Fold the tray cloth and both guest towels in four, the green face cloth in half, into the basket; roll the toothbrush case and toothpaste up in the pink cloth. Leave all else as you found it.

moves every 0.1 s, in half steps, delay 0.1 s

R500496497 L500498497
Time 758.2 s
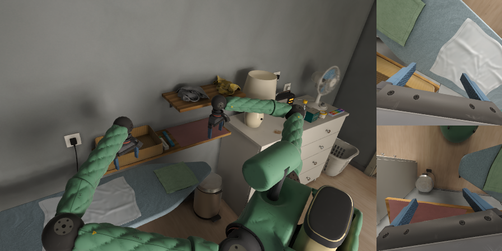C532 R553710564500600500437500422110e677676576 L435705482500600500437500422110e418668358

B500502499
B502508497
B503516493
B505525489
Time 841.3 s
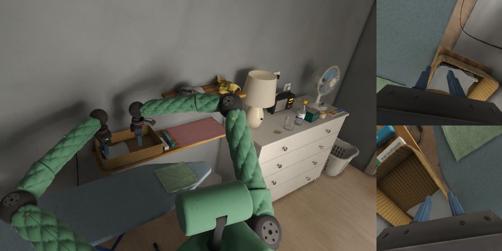C532 R441712535501600500518500402040e559626497 L398711510500600500435500576040e359682392

R504496498
hold
hold
hold
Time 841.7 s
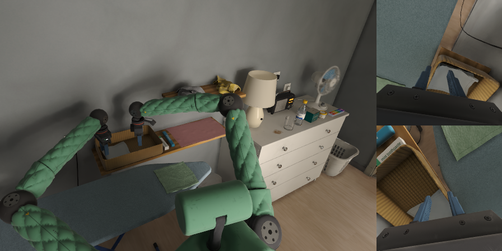C532 R441712535500600500517500402040e559626497 L398711510500600500435500576040e359682392

hold
R504496498
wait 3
R503496500 L504494498
R503488500e481504508 L503488500e506492512
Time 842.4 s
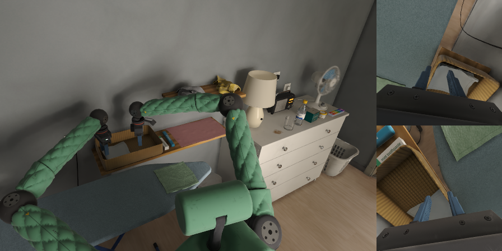C532 R441711535500600500517500402040e559626497 L398711510500600500435500576040e359682392

R501478498e481492508 L503476500e506480512
R502464497e481482508 L504464498e506472512
R504458498e484478508 L504458498e506470512
R504450498e484474508 L504450498e506466515
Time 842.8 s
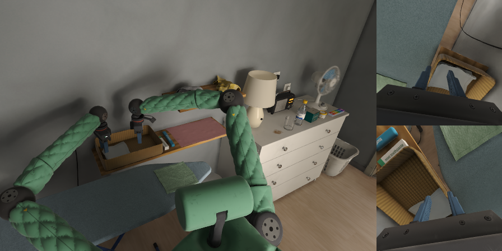C532 R441706535500600500517500402040e559621497 L398706510500600500435500576040e359677392

R503444500e484472508 L503444500e508462516
R503446500e482472506 L503446500e506462515
R503454500e481476508 L503454500e507466513
R503460500e483478509 L503460500e504470514
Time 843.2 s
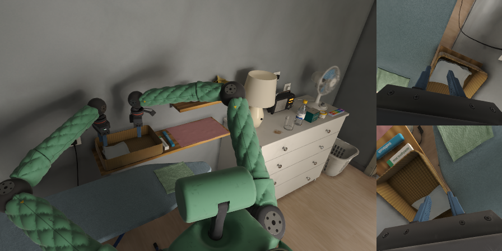C532 R441695535500600500518500402040e559612496 L398695510500600500435500576040e359667392

R503458500e483476509 L503458500e504468514
R504456498e483476509 L504456498e507466513
R504456498e483476509 L504454498e507466513
R504456498e483478509 L504454498e506468515
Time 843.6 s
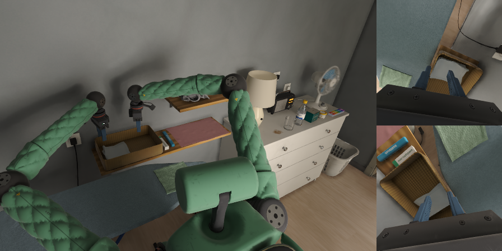C532 R441686535500600500517500402040e560600496 L398685510500600500435500576040e359656392

R503458500e481478511 L504458498e506468515
R503456500e481476511 L503456500e506466515
R504456498e481476508 L503456500e506466515
R504456498e481478508 L504456498e506468515
